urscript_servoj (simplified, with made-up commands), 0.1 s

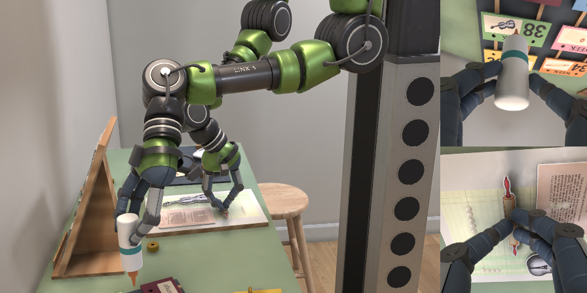R joints -40 7 58 24 -98 34, 298 23 37, 0 0 -100, 100 4 0, 0, tips 0 -9 145, 12 6 147, -12 6 146. L joints 8 -5 92 -46 -77 -62, 493 366 172, 41 14 -90, -33 94 0, 25, tips 0 22 145, 12 -19 146, -12 -20 146. Torso joints 845. Base. Camera 447 1049 540, -13 -93 -33, -99 15 -2
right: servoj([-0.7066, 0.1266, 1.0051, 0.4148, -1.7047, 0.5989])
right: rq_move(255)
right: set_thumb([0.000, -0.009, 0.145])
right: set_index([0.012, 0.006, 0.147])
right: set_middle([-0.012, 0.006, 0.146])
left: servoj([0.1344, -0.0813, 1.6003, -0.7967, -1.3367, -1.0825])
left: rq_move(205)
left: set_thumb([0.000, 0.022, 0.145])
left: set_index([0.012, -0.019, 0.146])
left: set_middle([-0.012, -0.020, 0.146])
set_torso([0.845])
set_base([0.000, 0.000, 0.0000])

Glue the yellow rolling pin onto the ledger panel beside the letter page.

right: servoj([-0.7068, 0.1344, 0.9801, 0.4138, -1.6883, 0.5915])
right: set_thumb([0.000, 0.005, 0.137])
right: set_index([0.012, -0.006, 0.141])
right: set_middle([-0.012, -0.007, 0.140])
left: servoj([0.1343, -0.0819, 1.6015, -0.7967, -1.3370, -1.0828])
left: rq_move(235)
left: set_thumb([0.000, 0.007, 0.140])
left: set_index([0.012, -0.007, 0.142])
left: set_middle([-0.012, -0.007, 0.142])
